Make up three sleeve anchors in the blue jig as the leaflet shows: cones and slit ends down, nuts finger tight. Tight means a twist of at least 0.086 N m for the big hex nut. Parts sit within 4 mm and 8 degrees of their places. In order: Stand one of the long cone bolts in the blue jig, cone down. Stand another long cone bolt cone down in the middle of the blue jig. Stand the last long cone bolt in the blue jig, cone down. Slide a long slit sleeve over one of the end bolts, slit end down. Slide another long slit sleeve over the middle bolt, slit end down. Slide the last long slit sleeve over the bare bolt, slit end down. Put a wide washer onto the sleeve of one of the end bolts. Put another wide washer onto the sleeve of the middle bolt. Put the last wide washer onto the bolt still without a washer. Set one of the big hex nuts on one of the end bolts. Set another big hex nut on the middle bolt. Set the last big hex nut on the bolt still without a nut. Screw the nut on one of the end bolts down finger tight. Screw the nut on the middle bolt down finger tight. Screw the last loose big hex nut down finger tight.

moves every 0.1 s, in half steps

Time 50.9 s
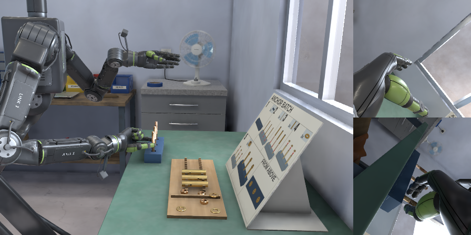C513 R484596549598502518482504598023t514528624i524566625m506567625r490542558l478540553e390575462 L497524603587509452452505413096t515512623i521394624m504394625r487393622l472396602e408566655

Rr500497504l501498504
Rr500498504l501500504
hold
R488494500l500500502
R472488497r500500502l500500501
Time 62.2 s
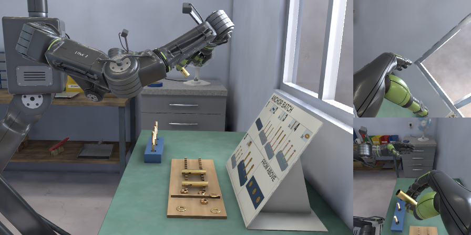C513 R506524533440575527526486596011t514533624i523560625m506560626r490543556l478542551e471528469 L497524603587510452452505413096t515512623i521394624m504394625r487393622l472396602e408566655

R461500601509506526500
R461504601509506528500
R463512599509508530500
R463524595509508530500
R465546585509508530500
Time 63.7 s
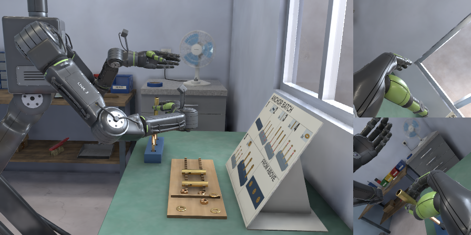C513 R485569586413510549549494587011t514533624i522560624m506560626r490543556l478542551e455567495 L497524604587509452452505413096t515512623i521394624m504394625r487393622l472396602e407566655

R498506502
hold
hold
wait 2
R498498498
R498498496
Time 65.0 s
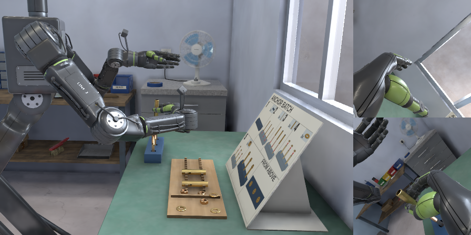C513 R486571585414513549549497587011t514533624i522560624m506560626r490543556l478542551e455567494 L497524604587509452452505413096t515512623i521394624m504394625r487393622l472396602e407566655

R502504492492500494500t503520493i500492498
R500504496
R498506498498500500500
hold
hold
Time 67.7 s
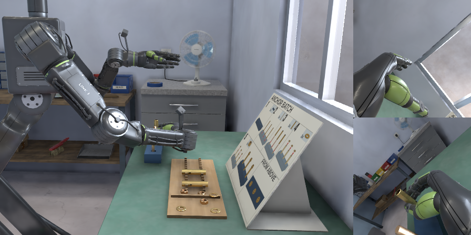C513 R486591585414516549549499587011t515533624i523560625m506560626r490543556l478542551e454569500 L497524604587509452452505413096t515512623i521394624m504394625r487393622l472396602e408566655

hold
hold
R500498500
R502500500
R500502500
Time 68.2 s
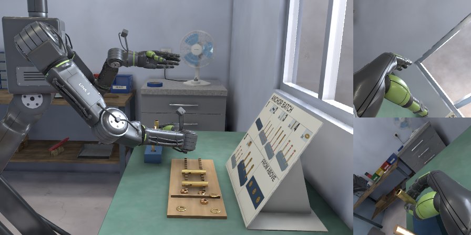C513 R486592585414516549549499587011t515533624i523560624m506560626r490543556l478542551e454568500 L497524604587509452452505413096t515512623i521394624m504394625r487393622l472396602e408566655

R498504500
R498504500
R498504498
hold
hold
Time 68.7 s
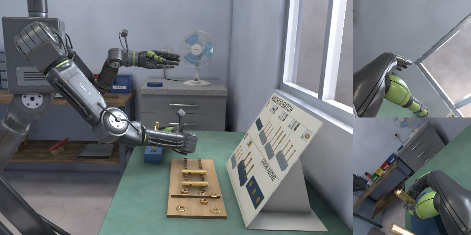C513 R486593585414516549549499587011t515533624i523560624m506560626r490543556l478542551e454569501 L497524604587509452452505413096t515512623i521394624m504394625r487393622l472396602e408566655

hold
R498502500
R498506500
R498508500
R498508498
R498504500
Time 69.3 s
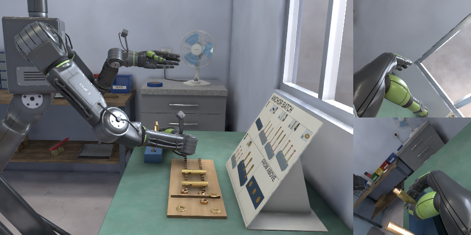C513 R486595585414516549549499587011t515533624i523560624m506560626r490543556l478542551e454569502 L497524604587509452452505413096t515512623i521394624m504394625r487393622l472396602e408566655

hold
hold
R498500498
Rt500515495i499494498m500492497
Rt500505499i500498500m500497499
Rt500499500i500501500m500501500
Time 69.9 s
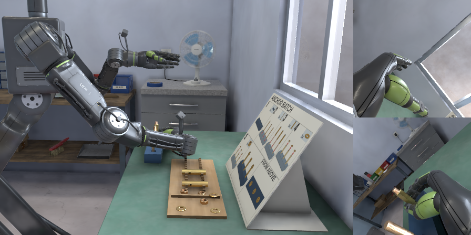C513 R486596585414516549549499587013t515532625i523561625m507560626r490543556l478542551e454569503 L497524604587509452452505413096t515512623i521394624m504394625r487393622l472396602e408566655

Rt500497500i500503500m499503500
Rt500495500i500505500m500505500
Rt500493499i500508500m500508499r500498504l500498503
Rt500496500i500504501l500499503
Rm500503500r500498507l501498505
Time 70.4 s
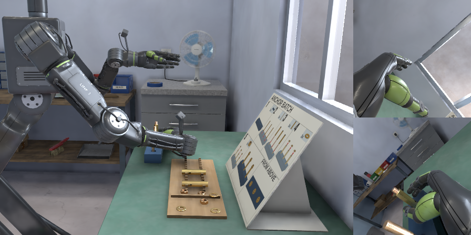C513 R486596585414516549549499587028t515525624i523568625m506569625r490541559l478541554e454569503 L497524604587509452452505413096t515512623i521394624m504394625r487393622l472396602e408566655

Ri501500500r500500504l501499503
Rr500500504l500500502
R502496498l500500502
R514488492r500500502
R528478483r500500502l500500502
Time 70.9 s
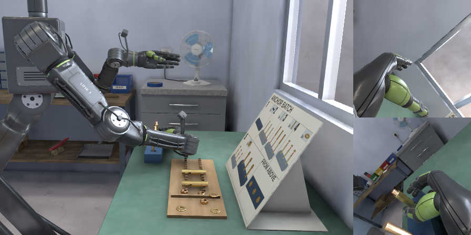C513 R488594584414516549549499587028t515525624i524568625m506569626r490541565l478540558e455568503 L497524604587509452452505413096t515512623i521394624m504394625r487393622l472396602e408566655

R531462475498498494500
R531448471496496488500r500499501l500500501
R523426469493492478500
R515412470493490470500l501499501
R511414464493490466500e524462447
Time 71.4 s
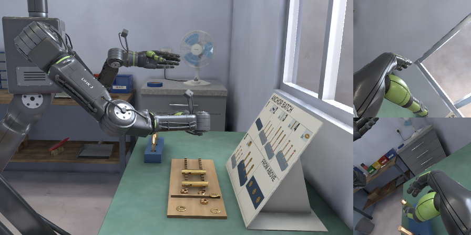C513 R495578576416534543544495590028t515525624i524568625m506569626r490540566l479539559e461561495 L497524604587509452452505413096t515512623i521394624m504394625r487393622l472396602e408566655

R513424456491488466500
R516440445491488466500
R520456437491490466500
R524468429491490466500
R526480421491488466500
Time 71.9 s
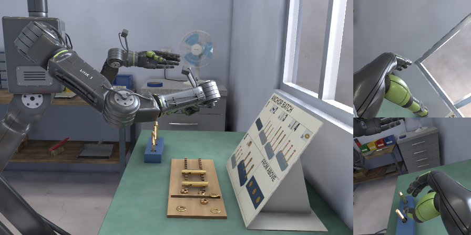C513 R501567559429563531532491594028t515525624i524568625m506569626r490540566l479539560e466551482 L497524604587509452452505413096t515512623i521394624m504394625r487393622l472396602e407566655

R525488415491488466500
R525492413491488466500
R527494413491488464500
R525498415491490464500e497470458
R524504417491490466500e493474458
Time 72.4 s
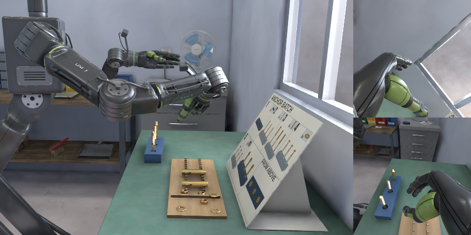C513 R510567535450585519520490598028t515525624i524568625m506569626r490540566l479539560e465543471 L497524603587509452452505413096t515512623i521394624m504394625r487393622l472396602e407566655

R522512421491488466500e491480464
R520524429489488466500
R518536435489490466500
R514552444491490466500
R512562450491490464500
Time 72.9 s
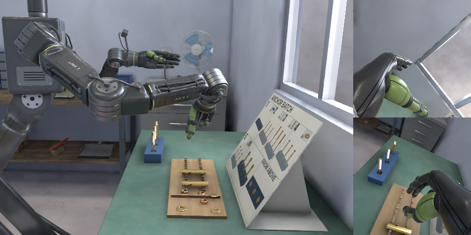C513 R517577516478597507507494600028t515525624i524568625m506569626r490540566l479539560e461541462 L497524603587510452452505413096t515512623i521394624m504394625r487393622l472396602e408566655

R509568454491490466500
R507566460491492470500
R505554470493492476500
R503536480495494482500
R500516490496498490500
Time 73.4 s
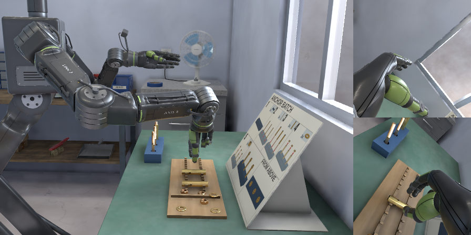C513 R520592507500600500499500600028t515525624i524568625m506569626r490540566l479539560e454545456 L497524603587510452452505413096t515512623i521394624m504394625r487393622l472396602e408566655

R498504498
hold
hold
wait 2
R496496504
hold
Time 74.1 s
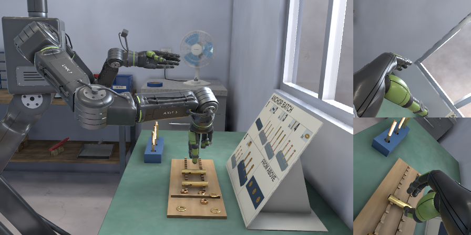C513 R520592508500600500499500600028t515525624i524568625m506569626r490540566l479539560e454545456 L497524603587510452452505413096t515512623i521394624m504394625r487393622l472396602e408566655

hold
hold
R498518502t500504499m500498499
R496538502t500508499i499498500m500496499r500501498l500500498
R496544502t500502500i499500500m500499500r499500500l500500499
R498536502502500500500t500497500i500500501l500500501
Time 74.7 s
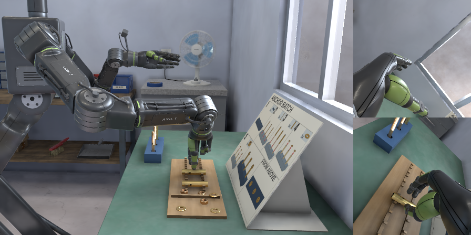C513 R520599508500600500499500600021t515531624i523567625m506566625r490540565l479539558e453547457 L497524603587510452452505413096t515512623i521394624m504394625r487393622l472396602e408566655

R498526502r500500501l500500501
R496518502
R496516502
R498514500
R498506500i500500499
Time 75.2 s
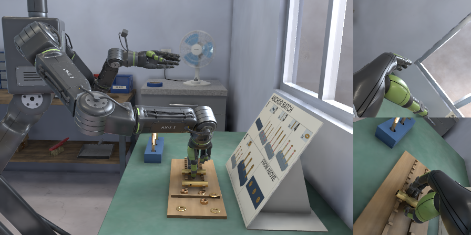C513 R520605508500600501499499600026t515526624i524568626m506567625r490540566l479539559e453550459 L497524603587510452452505413096t515512623i521394624m504394625r487393622l472396602e408566655

hold
Rt500500501
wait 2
R498496500
R498490500
hold
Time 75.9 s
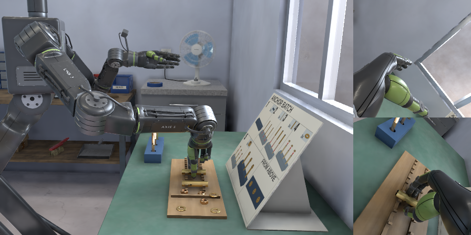C513 R520604508500600501499499600026t515526625i524568625m506567625r490540566l479539559e453550459 L497524603587510452452505413096t515512623i521394624m504394625r487393622l472396602e408566655

R498492502
hold
hold
Rt500506499i500496500m500495500
hold
Rt500505500i500496500m500495500
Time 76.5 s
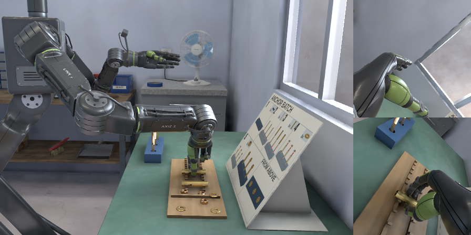C513 R520604508500600501499499600019t515530624i524565625m506563625r490540566l479539559e453549459 L497524603587510452452505413096t515512623i521394624m504394625r487393622l472396602e408566655

Rt500499500i500496500m500495500
Ri500496500m500495500
Ri500496500m500499500
Ri500496500
Ri500496500
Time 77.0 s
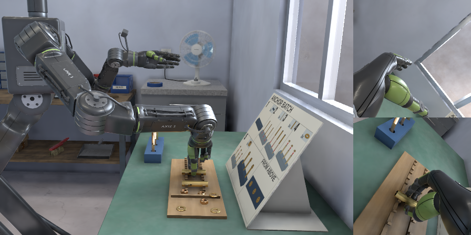C513 R520604508500600501499499600016t515528624i524559625m507560626r490540566l479539559e453549459 L497524603587510452452505413096t515512623i521394624m504394625r487393622l472396602e408566655

Rt500502500i499500500m500499500
Rt501510498i499497499m500495498r500500499l500500499
Rt501518495i499493497m499491496r500500497l501500497
Rt502521493i499490496m499490495
Rr500500497l501501497
